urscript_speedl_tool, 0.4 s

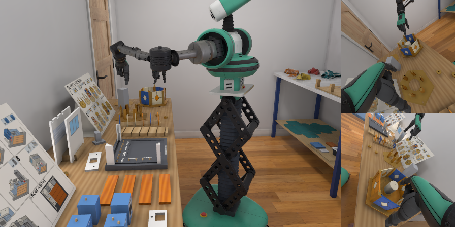R -87 367 1973, -6 100 -4, -59 -7 -81, 72, tips 16 -12 123, 15 106 124, 6 44 75, -10 41 66, -22 39 60. L -253 281 1553, 7 100 -1, 6 -1 -100, 72, tips 15 12 123, 15 -105 124, 6 -44 74, -10 -40 66, -21 -39 60. Base. Camera 513, -1 30 96, 100 2 0

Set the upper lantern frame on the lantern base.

speedl(in_tool([0.000, 0.000, 0.000, 0.00, 0.00, 0.00]), a=5) # right
rq_move(64) # right
set_thumb([0.000, 0.000, 0.000]) # right
set_index([0.000, 0.000, 0.000]) # right
set_middle([0.000, 0.000, 0.000]) # right
set_ring([0.000, 0.000, 0.000]) # right
set_little([0.000, 0.000, 0.000]) # right
speedl(in_tool([-0.039, 0.007, 0.015, 0.01, -0.09, 0.09]), a=5) # left
rq_move(64) # left
set_thumb([0.000, 0.000, 0.000]) # left
set_index([0.000, 0.000, 0.000]) # left
set_middle([0.000, 0.000, 0.000]) # left
set_ring([0.000, 0.000, 0.000]) # left
set_little([0.000, 0.000, 0.000]) # left
set_base([0.000, 0.000, 0.000])
